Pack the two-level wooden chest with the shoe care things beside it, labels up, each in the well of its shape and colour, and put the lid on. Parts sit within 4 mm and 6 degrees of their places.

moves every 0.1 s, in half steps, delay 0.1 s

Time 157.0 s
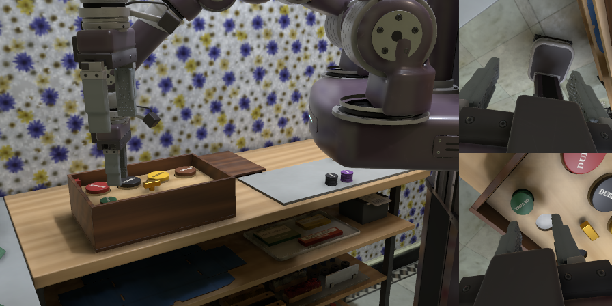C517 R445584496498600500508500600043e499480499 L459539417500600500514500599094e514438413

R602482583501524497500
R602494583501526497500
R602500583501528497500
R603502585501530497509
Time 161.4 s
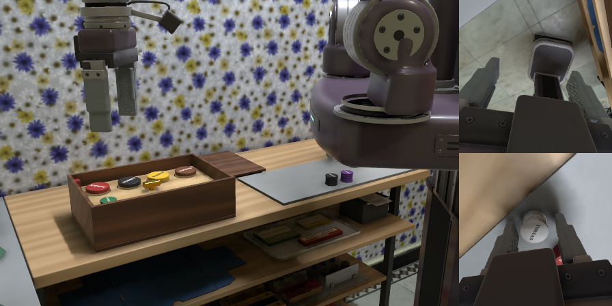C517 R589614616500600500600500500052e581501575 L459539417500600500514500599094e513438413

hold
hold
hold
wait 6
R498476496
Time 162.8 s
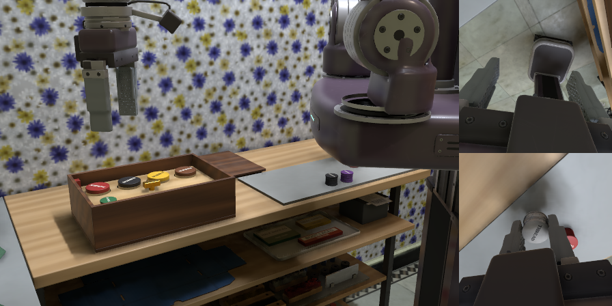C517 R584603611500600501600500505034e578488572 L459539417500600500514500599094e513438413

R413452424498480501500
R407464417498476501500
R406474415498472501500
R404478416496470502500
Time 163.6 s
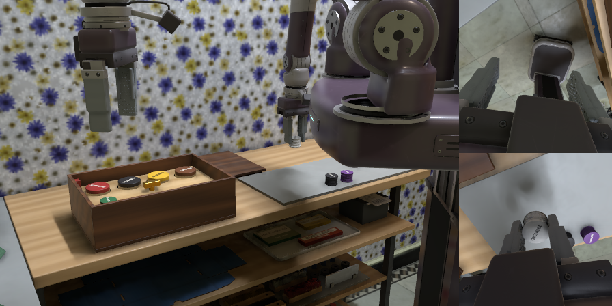C517 R543591576501600501589499545034e549468555 L459539417500600500514500599094e513438413

R403484414499464503500
R405484413498464501500
R405484413496464502500
R403484414496464502500
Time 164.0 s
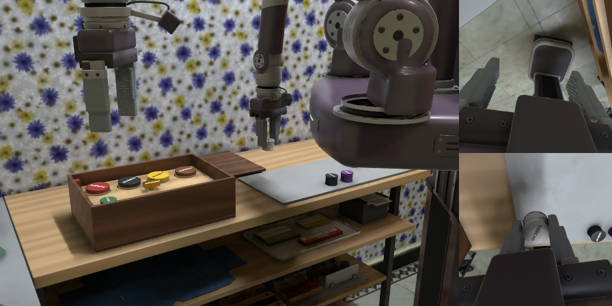C517 R522588558501600501574498567034e534464542 L458539417500600500514500599094e513438413

R404482416497462504500
R404482416499462503500
R403484414498464501500
R403484414496464502500
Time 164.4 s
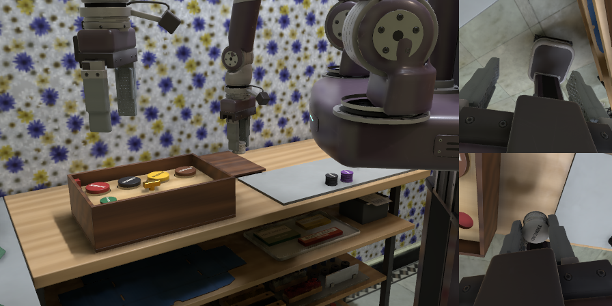C517 R498584538501600502551498586034e522462527 L459539417500600500514500599094e514438413

R401484415496464502500
R403484414496466502500
R403484414496466502500
R402486417499468503500
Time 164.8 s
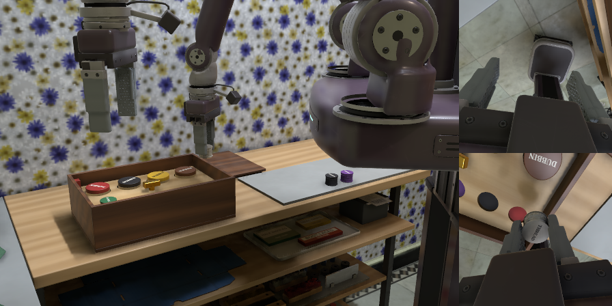C517 R479581522500600501530499595034e513464514 L459539417500600500514500599094e514438413

R402490417499470503500
R403496414498472501500
R404504416498474501500
R409522422499476503500
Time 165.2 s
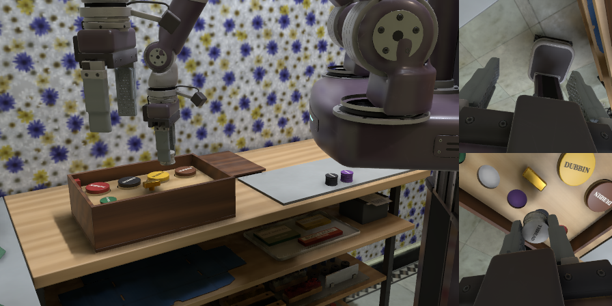C517 R458581504501600501509499600034e504471503 L459539417500600500514500599094e514438413

R421538431497480504500
R450546454497488504500
R476544477
R492528493499498503500
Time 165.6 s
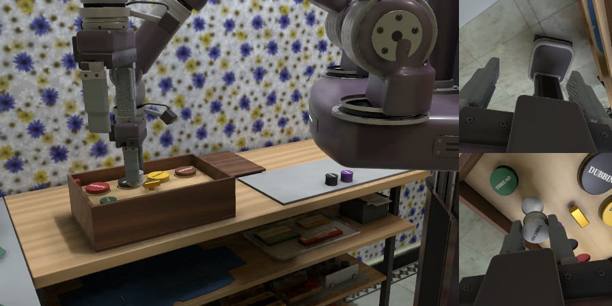C517 R446590493500600501500499600034e497484497 L458539417500600500514500599094e514438413

R499508498
hold
hold
hold
hold
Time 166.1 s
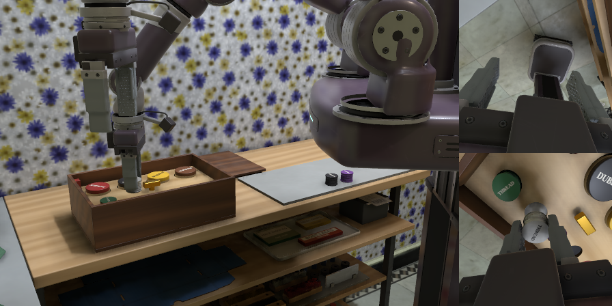C517 R446591493499600501500499600034e496485497 L459539417500600500514500599094e514438413

R502498504
hold
hold
hold
R503512501
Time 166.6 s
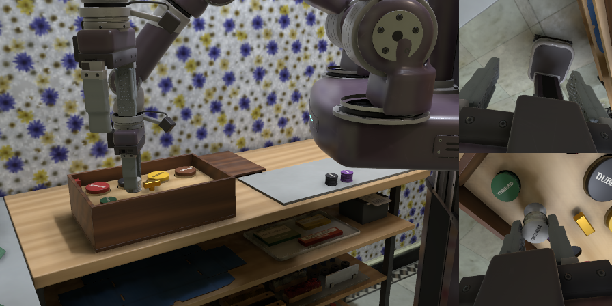C517 R446591493499600501500499600034e496485497 L459539417500600500514500599094e514438413

R503524501
R503530501500500500500
R503530501
R503522501
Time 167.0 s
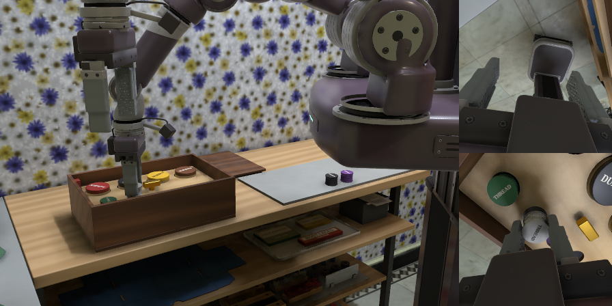C517 R446598493500600501500499600034e495490497 L458539417500600500514500599094e514438413

R503514501
R503510501
R503506501
hold
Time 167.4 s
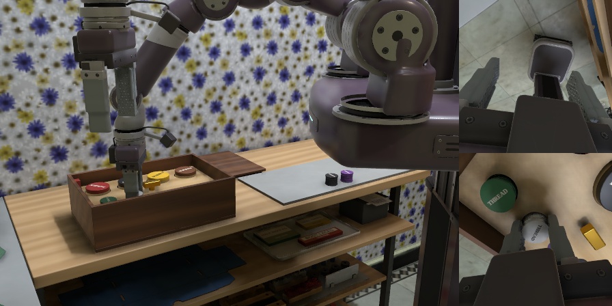C517 R446600493499600501499499600034e494492497 L459539417500600500514500599094e514438413

hold
R503500501500500500510
R503500501500500500509
hold
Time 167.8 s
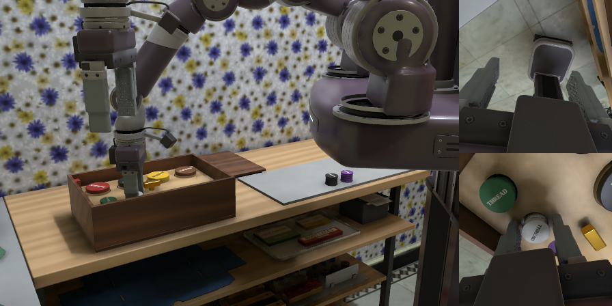C517 R446601493499600500499500600043e494493497 L458539417500600500514500599094e514438413

hold
R503484501
R505460504
R515434515500504500500
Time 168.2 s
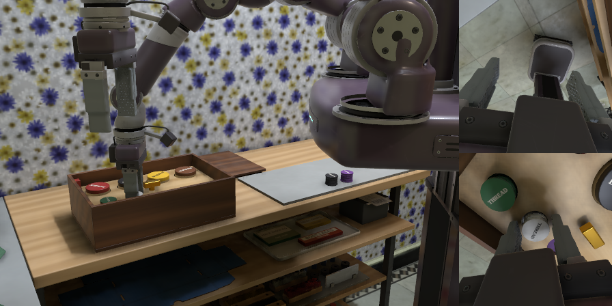C517 R446597494499600501499499600043e495489497 L458539417500600500514500599094e514438413

R531412531500510500500
R551412552499516498500
R571428571499524498500
R586450583501530497500
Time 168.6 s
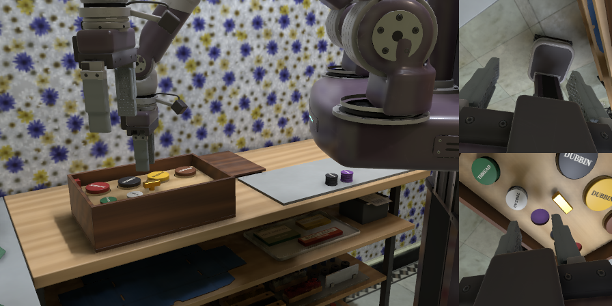C517 R456580504498600500512500599043e504471504 L459539417500600500514500599094e514438413

R595472587501536497500
R602490586501540497505
R605502584501544497500
R608508580501546497500
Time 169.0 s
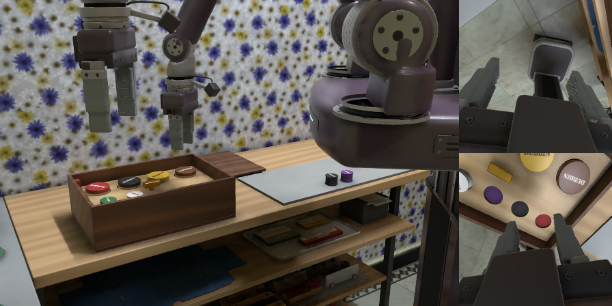C517 R480577525499600500544501590048e515461515 L459539417500600500514500599094e514438413

R610510577501548497500
R613512573501550497500e553492546 Le499500503
R613512568502552499500
R615512565502552499500
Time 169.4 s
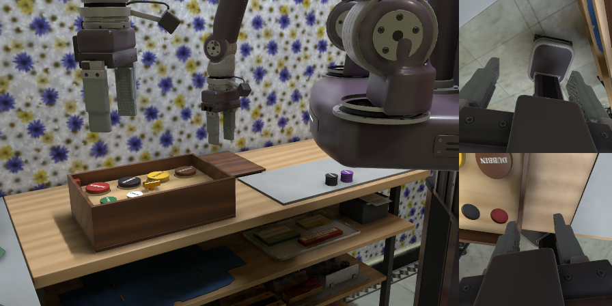C517 R501579539499600500571501571048e526458526 L459539417500600500514500599094e514438413

R619512560501552497500
R621512555501552497500
R622512552501552497500
R624514548501552497500
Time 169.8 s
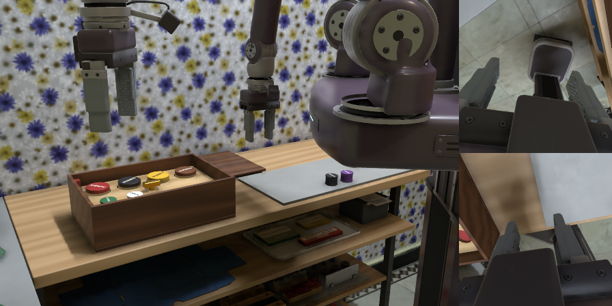C517 R526582552499600499592502539048e540458537 L459539417500600500514500599094e513438413

R626514543503550496500
R628514538503546496500
R628516535501544497500
R627522533501542497500
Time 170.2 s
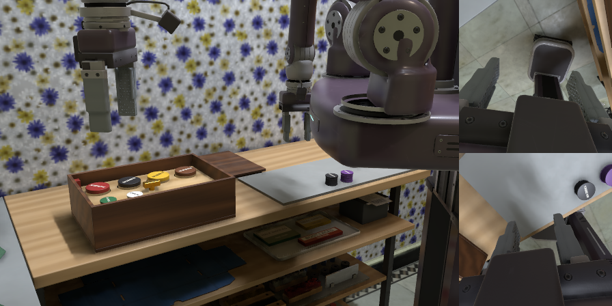C517 R553586561499600500600501504048e557460547 L459539417500600500514500599094e513438413

R627528529501538497500
R622538523500532500500e592540518 Le499500498
R610550518500526500500e585556501 Le498500501
R585556510503518496500
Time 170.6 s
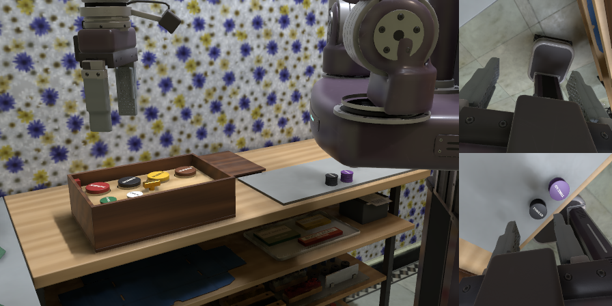C517 R578594567498600499598501480048e577469552 L459539417500600500514500599094e513438413

R551556502503510496500
R523542501e518540508 Le500500500
R509518500502502499500
hold
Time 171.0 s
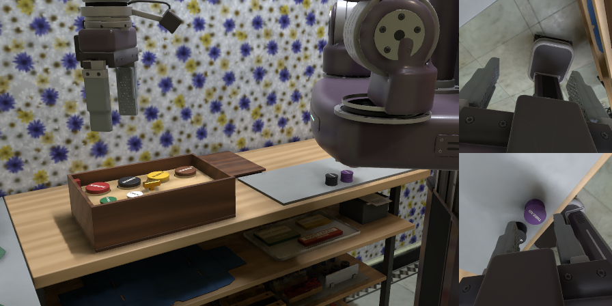C517 R585603567500600500597500475048e582477555 L459539417500600500514500599094e513438413

hold
hold
R500522500
R498542501e500544504 Le499500498
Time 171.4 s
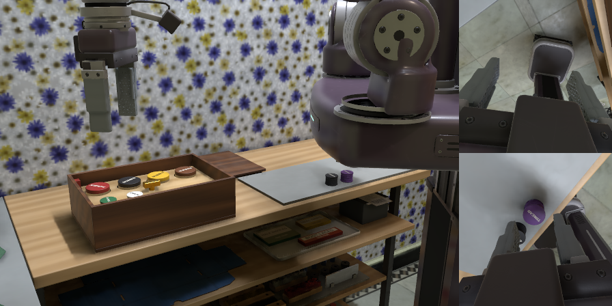C517 R585605567500600500597500475048e582479555 L459539417500600500514500599094e513438413

R499546498e498548496 Le499500498
R501538497500500500500e499542494 Le499500498
R501526497e500526496
R499512498e497516495 Le503502501
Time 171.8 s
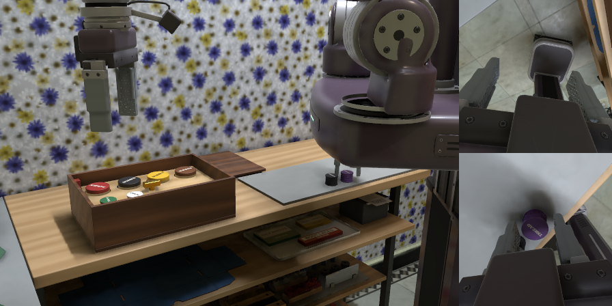C517 R585614567500600500597500475048e582488555 L459539417500600500514500599094e513438413

R499504498
hold
hold
R501498497500500500473
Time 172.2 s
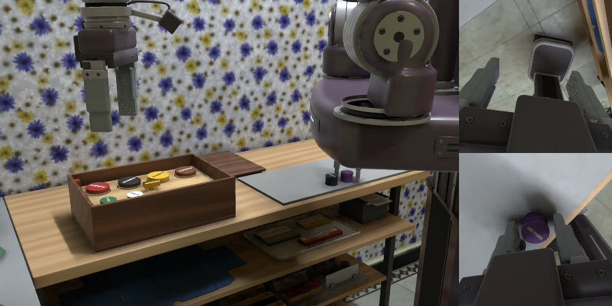C517 R585614567500600500597500475048e582489554 L459539417500600500514500599094e514438413

hold
hold
hold
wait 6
R499478498
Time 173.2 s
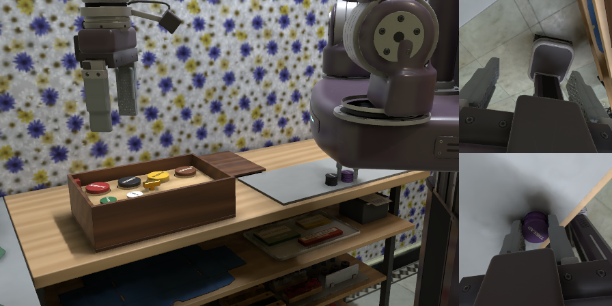C517 R585614567500600500597500475034e582489554 L459539417500600500514500599094e514438413

R494454497500498500500
R467438493500492500500
R435434490500486500500
R408440486498476501500
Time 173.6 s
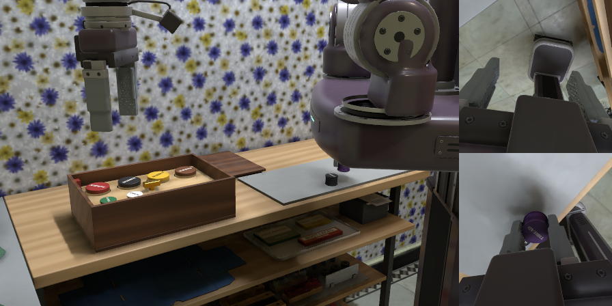C517 R575601566501600501598499482034e575477550 L459539417500600500514500599094e514438413

R390452482498468501500
R380462477499462503500
R377470471499456503500
R379474466499452503500e421480463
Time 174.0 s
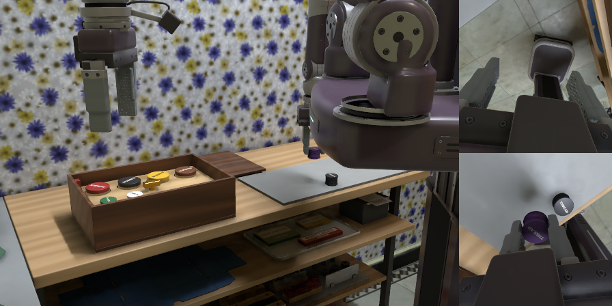C517 R549593561501600501599499513034e556469545 L459539417500600500514500599094e514438413

R379476461499450503500e426486456
R379478454497448504500e430488456
R382478451497446504500e437490455
R384480447497446504500e440492453
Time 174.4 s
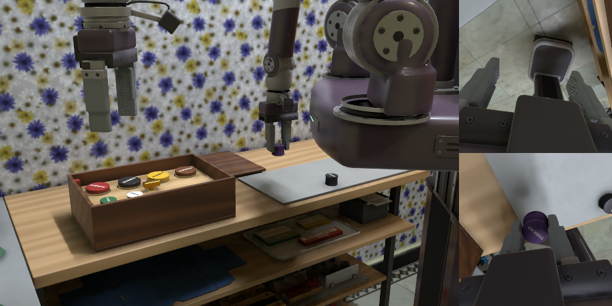C517 R527589553501600501589499545034e541466535 L459539417500600500514500599094e513438413

R385480444497444504500e443494454
R389480438496444502500e447496454
R390478432496444502500e452498453
R394478428497444504500e454500452
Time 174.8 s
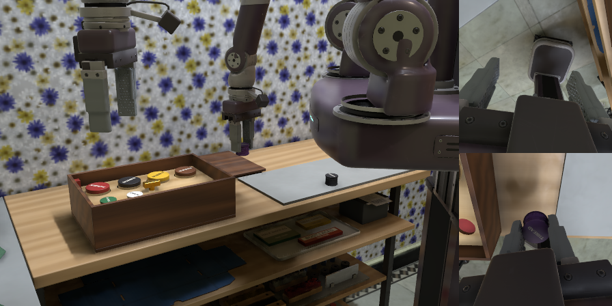C517 R502585540500600501563499578034e529465524 L459539417500600500514500599094e514438413

R397480424499446503500e455504454
R400482420498450501500e456512453 Le500500500
R402486417496452502500
R405492413496454502500
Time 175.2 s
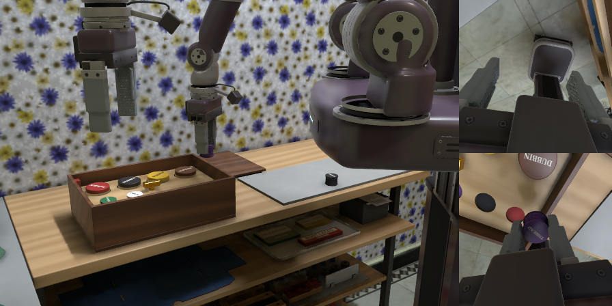C517 R480581523500600501529499596034e519467514 L459539417500600500514500599094e514438413

R407502409498458501500
R416518413499466503500
R430532422499472503500
R454542445499482503500
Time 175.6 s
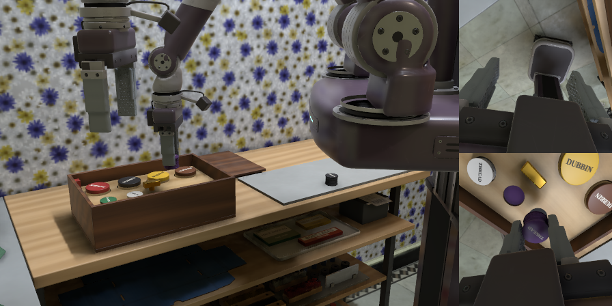C517 R461586503500600502502498600034e509476503 L458539417500600500514500599094e514438413

R477542471497492504500
R494526489
R499508498
R503500501500500500500
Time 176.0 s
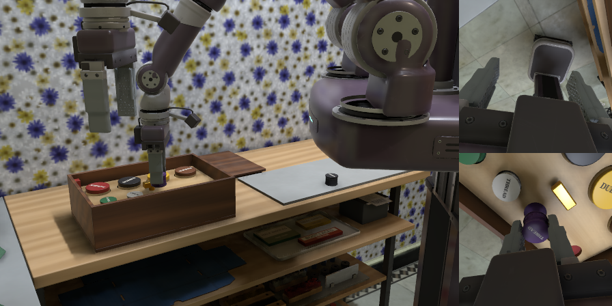C517 R459591501499600500500500600034e505481502 L459539417500600500514500599094e514438413

hold
R502500499
R502510499
R504522500
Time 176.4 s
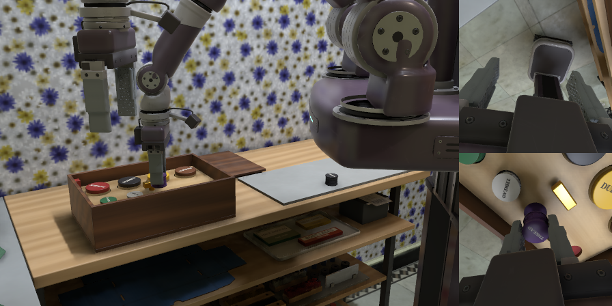C517 R459592501499600501500499600034e505482501 L459539417500600500514500599094e514438413

R503530501
R500530500
R502524499
R503516501
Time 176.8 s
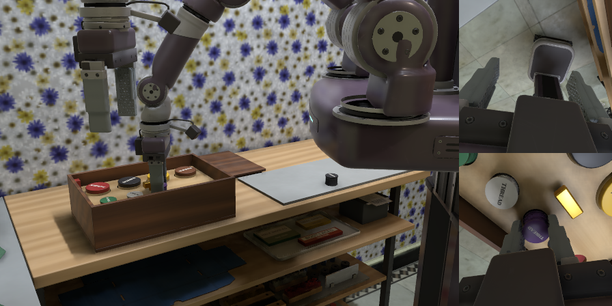C517 R459599501499600501500499600034e503487501 L458539417500600500514500599094e514438413

R503508501
R503504501
hold
hold
R502500499500500500510
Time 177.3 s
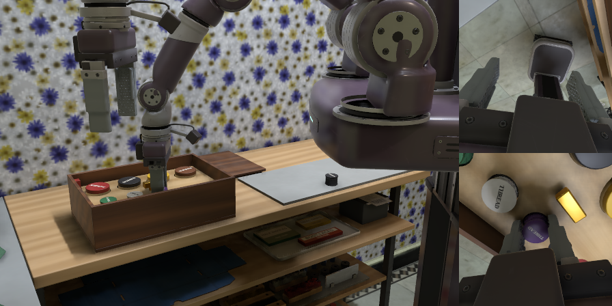C517 R459600501499600501500499600034e503488501 L459539417500600500514500599094e514438413

R502500499500500500508
hold
hold
R503484501
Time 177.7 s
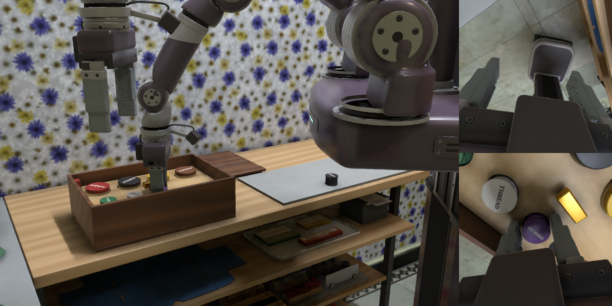C517 R459601501499600501500499600042e503489501 L458539417500600500514500599094e514438413

R504460503
R513440516500504500500
R533430539499510498500
R554436562499518498500
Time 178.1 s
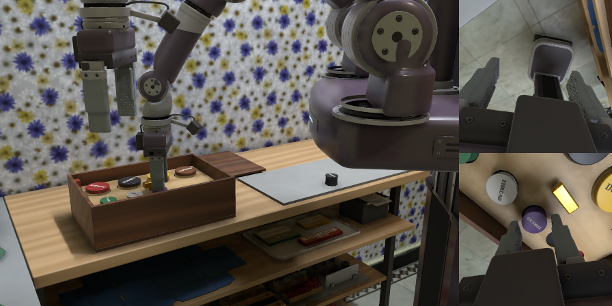C517 R461591503499600500502500600042e507478504 L458539417500600500514500599094e514438413

R574454581499528498500
R587472589499536498510
R594486590501542497500
R599494585501546497500
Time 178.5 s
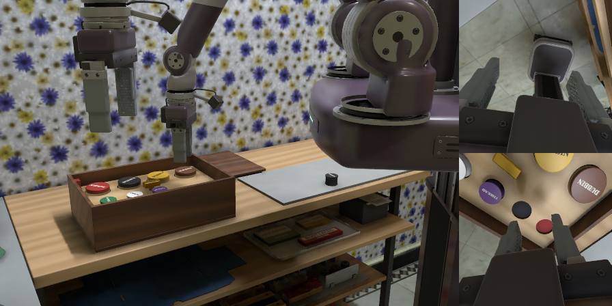C517 R477582520499600499524501597052e518468514 L459539417500600500514500599094e514438413

R603502580502548499500
R607506576502550499500e554490541 Le498498501
R612506571501552497500
R613506566503554496500
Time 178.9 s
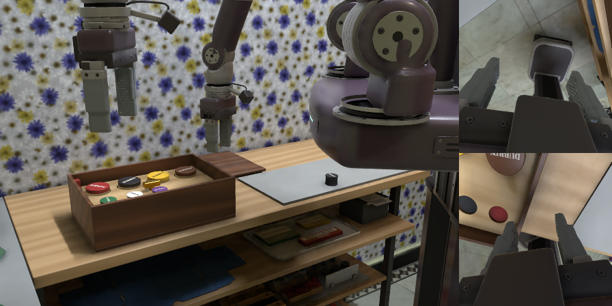C517 R499583538498600499557502582052e531464524 L459539417500600500514500599094e513438413

R617508559503556496500
R619508551501554497500
R622508545501552497500
R625510541503552496500
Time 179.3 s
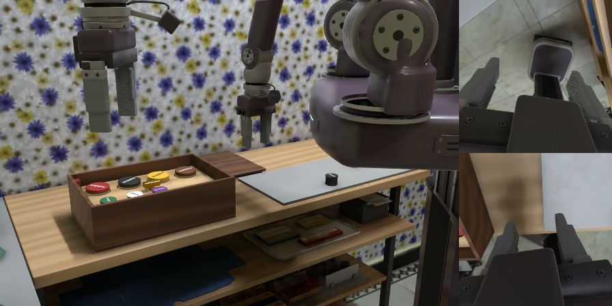C517 R524585550499600499585502553052e543463533 L459539417500600500514500599094e513438413

R627514536503548496500
R625518530501544497500e570512532
R626524522501542497500e576520527 Le503502501
R621536516501536497500
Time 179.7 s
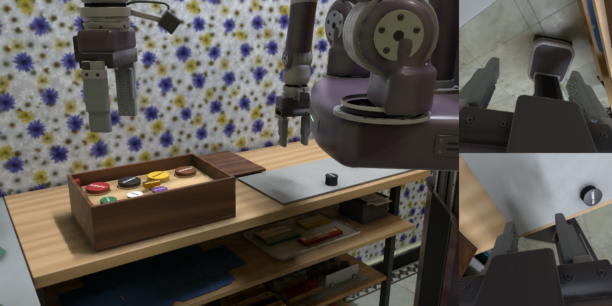C517 R554590559499600499599502517052e559465540 L459539417500600500514500599094e514438413

R610548510501528497500
R585556506503520496500
R552554499503512496500
R524540498
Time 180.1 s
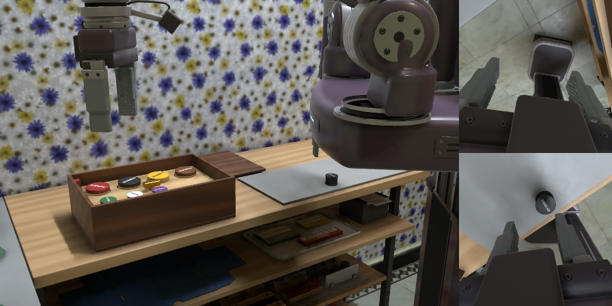C517 R571599560499600500600501502052e571475547 L459539417500600500514500599094e513438413

hold
R503502496
R503500496
hold
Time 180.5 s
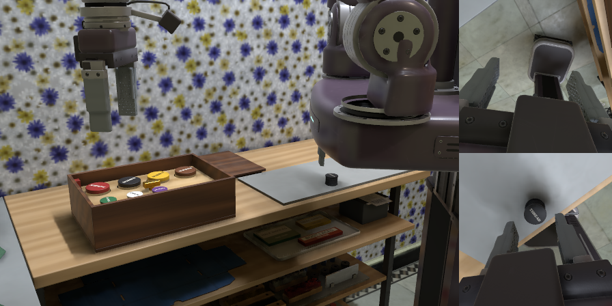C517 R573603560500600500600500501052e572477548 L459539417500600500514500599094e513438413

hold
hold
R500520500
R501542502
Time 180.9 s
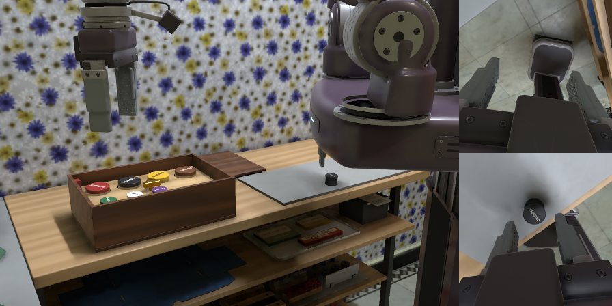C517 R573604560500600501600500501052e572479549 L459539417500600500514500599094e513438413

R501548502e502544533
R501540502e502538538
R500526500
R501514497
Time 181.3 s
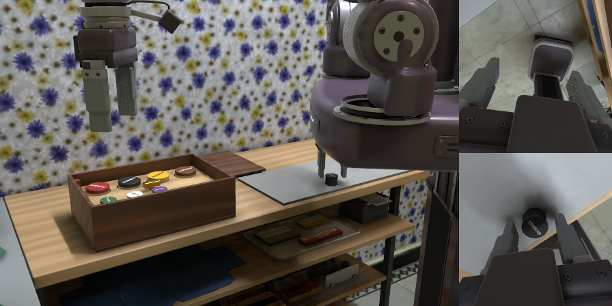C517 R573614561500600500600500501052e572487555 L459539417500600500514500599094e514438413

R501504497500500500500
hold
hold
R502498499500500500469
